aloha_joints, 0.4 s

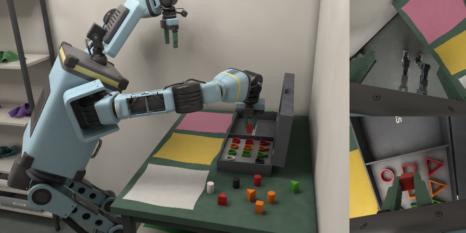R joints 134 36 -106 61 110 -76 -30, 677 -293 115, 13 18 -98, 80 -60 0, 21. L joints 169 27 -111 73 129 -106 44, 518 193 393, 1 0 -100, 0 -100 0, 110. Torso joints 344. Base. Camera -47 -1478 718, 30 88 -37, 94 -34 -5
[2.956, 0.465, -1.929, 1.266, 2.252, -1.845, 0.761, 1.00, 2.333, 0.627, -1.854, 1.065, 1.911, -1.331, -0.531, 0.19, 0.344, 0.000, 0.000, 0.000]

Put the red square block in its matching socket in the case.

[2.956, 0.465, -1.929, 1.267, 2.252, -1.845, 0.761, 1.00, 2.279, 0.624, -1.849, 1.066, 1.884, -1.281, -0.536, 0.14, 0.344, 0.000, 0.000, 0.000]
